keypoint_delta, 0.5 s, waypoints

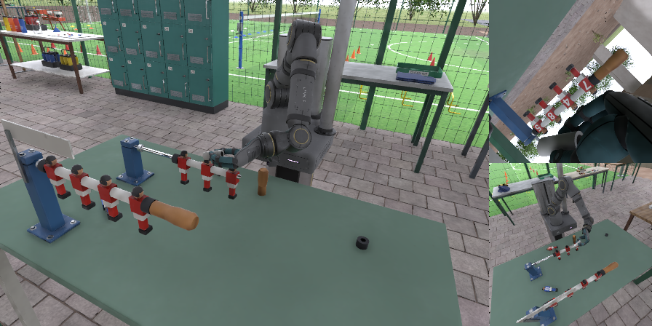R -64 348 663, -94 9 32, -32 6 -95, 13, tips 12 23 104, 18 50 105, 3 47 105. Base. Camera 560, 2 48 87, 100 -3 0

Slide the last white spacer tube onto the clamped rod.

R602608504507423495512429522t501512497i499491497m500497499 B500500500
